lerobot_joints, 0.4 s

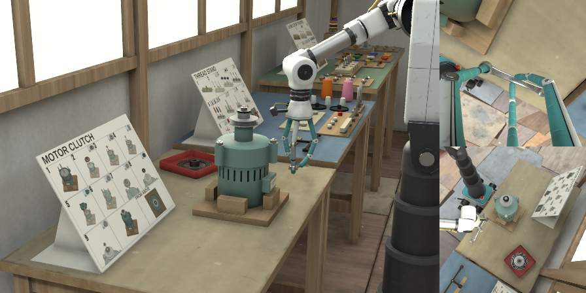R joints 71 82 -100 108 -103 63 -60, 358 -397 80, -1 1 -100, -2 -100 -1, 46, tips 0 -64 200, 11 5 200, -11 5 200. Torso joints 406. Base. Camera 59 1417 696, 28 -91 -29, -96 -29 1
{"j1.pos": 70.9, "j2.pos": 81.9, "j3.pos": -99.8, "j4.pos": 108.1, "j5.pos": -102.5, "j6.pos": 63.2, "j7.pos": -59.8, "grip.pos": 26, "thumb_x.pos": 0.0, "thumb_y.pos": -64.0, "thumb_z.pos": 199.6, "index_x.pos": 10.7, "index_y.pos": 5.1, "index_z.pos": 200.2, "middle_x.pos": -10.9, "middle_y.pos": 5.0, "middle_z.pos": 200.2, "t1.pos": 405.8, "forward.pos": 0.0, "left.pos": 0.0, "turn_left.pos": 0.0}

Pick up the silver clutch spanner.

{"j1.pos": 71.9, "j2.pos": 73.0, "j3.pos": -96.2, "j4.pos": 97.0, "j5.pos": -96.8, "j6.pos": 65.7, "j7.pos": -61.0, "grip.pos": 18, "thumb_x.pos": 0.0, "thumb_y.pos": -64.9, "thumb_z.pos": 199.6, "index_x.pos": -4.3, "index_y.pos": 3.5, "index_z.pos": 195.1, "middle_x.pos": 4.1, "middle_y.pos": 3.6, "middle_z.pos": 195.1, "t1.pos": 405.8, "forward.pos": 0.0, "left.pos": -0.1, "turn_left.pos": 0.0}
